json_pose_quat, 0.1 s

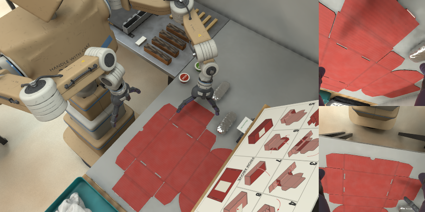R 336 -8 192, 7 5 -100, -13 99 4, 126, tips 0 -88 138, 0 88 138. L 555 205 94, 18 -37 -91, 79 61 -9, 126, tips 0 89 137, 0 -88 138. Base. Camera 736 -281 1070, -30 37 -88, 77 63 -1
{"right": {"position": [0.336, -0.008, 0.192], "rotation": [0.035, -0.065, 0.997, 0.023], "gripper": 0.126, "thumb": [0.000, -0.088, 0.138], "index": [0.000, 0.088, 0.138]}, "left": {"position": [0.555, 0.205, 0.094], "rotation": [0.167, 0.423, 0.881, -0.131], "gripper": 0.126, "thumb": [0.000, 0.089, 0.137], "index": [0.000, -0.088, 0.138]}, "base": [0.000, 0.000, 0.000]}

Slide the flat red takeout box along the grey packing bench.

{"right": {"position": [0.385, -0.037, 0.163], "rotation": [0.074, -0.128, 0.988, 0.047], "thumb": [0.000, -0.075, 0.146], "index": [0.000, 0.075, 0.146]}, "left": {"position": [0.574, 0.189, 0.054], "rotation": [0.174, 0.420, 0.882, -0.128], "thumb": [0.000, 0.076, 0.145], "index": [0.000, -0.075, 0.146]}}
